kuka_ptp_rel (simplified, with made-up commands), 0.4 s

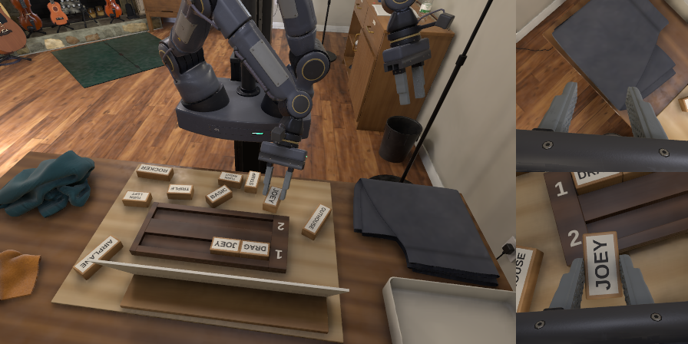R joints -48 63 6 92 105 -53 120, 460 136 86, 59 -14 -80, -23 -97 0, 35. L joints 104 -41 38 124 39 46 138, 289 445 289, 38 34 -86, 66 -75 0, 50. Torso joints 499. Base. Camera 972 143 629, -73 -7 -68, -12 99 2

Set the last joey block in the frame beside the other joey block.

R: PTP_REL {A1 3.02, A2 2.31, A3 -1.60, A4 -7.52, A5 7.53, A6 -7.56, A7 2.84}
R: GRIP(0.0)
